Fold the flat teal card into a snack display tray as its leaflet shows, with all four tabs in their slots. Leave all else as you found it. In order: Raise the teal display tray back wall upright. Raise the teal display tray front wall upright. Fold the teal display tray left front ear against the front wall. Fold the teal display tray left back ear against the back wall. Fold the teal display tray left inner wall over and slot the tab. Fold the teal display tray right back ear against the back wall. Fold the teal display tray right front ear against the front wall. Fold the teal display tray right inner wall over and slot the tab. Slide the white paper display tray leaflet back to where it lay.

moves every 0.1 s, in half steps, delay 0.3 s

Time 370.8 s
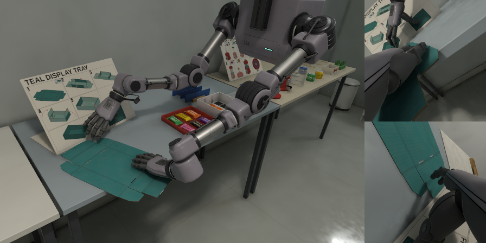C529 R424647491463592514477505403096t518462607i529632605m505633605r481633602l455625582e517600545 L485665436474595520569532435030t556396574i530357597m505346601r480356598l456378585e566584451

R495518521 Lm500527522
R494520525499496499500
R494522528t494500500 Lm500528522
R494524531t492501500 Lr501512511
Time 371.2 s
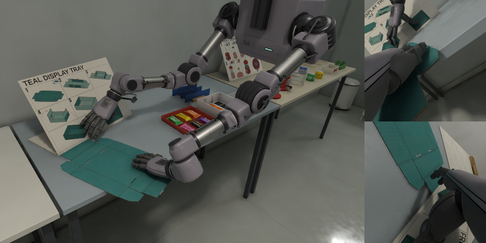C529 R421647492463592515476506403096t518462606i529632605m505633605r481633602l455625582e515598545 L486665436475595520569532435030t556396574i530357597m505346601r480356598l456378585e566584451

R492526532t491501500
R494528534t489501500
R494530534t488501500 Lm500529523r501511511
R497530534t487502500 Li497520518
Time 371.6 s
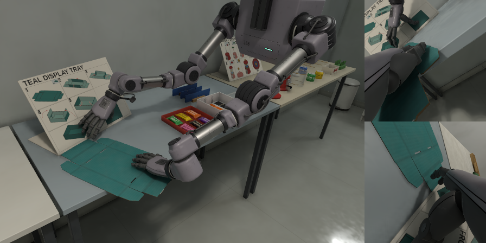C529 R419647493464592516474507404096t520461606i529632605m505633605r481633602l455625582e513597545 L485665436475595520568532434030t556396574i530357596m505346601r480356598l456378585e566584451

Rt486502500
Rt485502500 Lm500530523r501512511
R498528530t484502500 Lr501511511
Lr501512511
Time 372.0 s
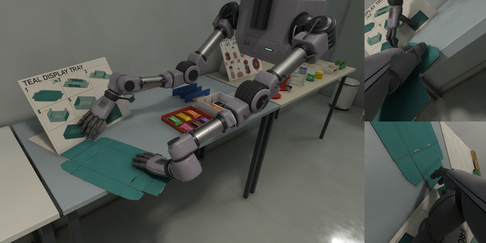C529 R419647494464592518472508404096t520461606i529632605m505633605r481633602l455625582e513597545 L485665437475595519568531434031t556396574i530356596m505345600r480355597l456378585e565584452

Rt484502499
Rt484502499
hold
Rt485503499
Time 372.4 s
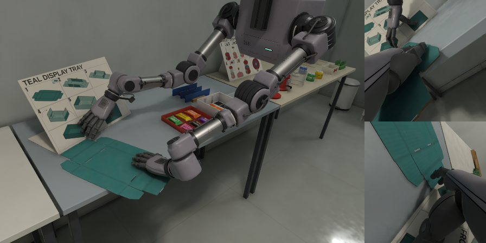C529 R419648495464592518472508404096t518462606i529632605m505633605r481633602l455625582e513597545 L485665437476595519568531433031t556396574i530356596m505345600r480355597l456378585e565584452

Lm500531524
hold
hold
Rt488502500 Li497522519
